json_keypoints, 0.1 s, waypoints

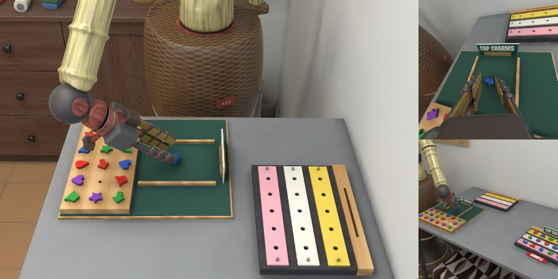R 476 -268 56, -8 71 -70, 98 -8 -19, 36. Base. Camera 1393 -511 871, -72 28 -64, 35 94 1
{"arm": {"points": [484.8, -352.8, 140.9, 448.3, -265.7, 61.7, 502.8, -270.4, 51.0]}, "base": [0.0, 0.0, 0.000]}

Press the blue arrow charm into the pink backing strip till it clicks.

{"arm": {"points": [484.5, -364.2, 121.4, 448.2, -266.1, 56.3, 502.3, -270.2, 43.7]}}
